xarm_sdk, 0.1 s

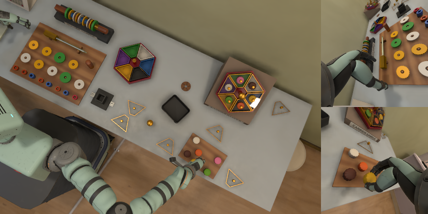R 322 -708 71, 0 0 -100, 77 -64 0, 30, tips 13 17 104, 20 59 105, 5 60 105. L 511 335 148, 0 0 -100, -55 84 0, 68, tips 13 1 104, 20 -79 105, 6 -80 105. Base. Camera 304 -505 1279, 15 5 -99, 46 -89 2
right.set_servo_cartesian([322.1, -708.4, 71.4, -179.9, 0.1, 50.0])
right.set_gripper_position(313)
right.move_thumb(13.3, 17.0, 104.3)
right.move_index(19.9, 58.9, 105.2)
right.move_middle(5.3, 59.6, 105.2)
left.set_servo_cartesian([510.5, 335.2, 148.2, -180.0, 0.2, -146.9])
left.set_gripper_position(712)
left.move_thumb(12.6, 0.7, 104.3)
left.move_index(20.2, -79.3, 105.0)
left.move_middle(5.8, -79.6, 104.9)
base.move(0.0, 0.0, 0.0)

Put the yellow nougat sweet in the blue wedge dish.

right.set_servo_cartesian([340.1, -683.7, 107.1, -180.0, 0.2, 54.5])
right.set_gripper_position(157)
right.move_thumb(13.3, 23.0, 103.4)
right.move_index(19.4, 56.9, 104.7)
right.move_middle(5.4, 57.1, 104.2)
left.set_servo_cartesian([510.1, 335.7, 148.3, -180.0, 0.2, -146.9])
left.set_gripper_position(716)
left.move_thumb(12.6, -0.1, 104.3)
left.move_index(20.2, -78.8, 105.0)
left.move_middle(5.7, -79.8, 104.9)
base.move(0.0, -0.1, 0.0)
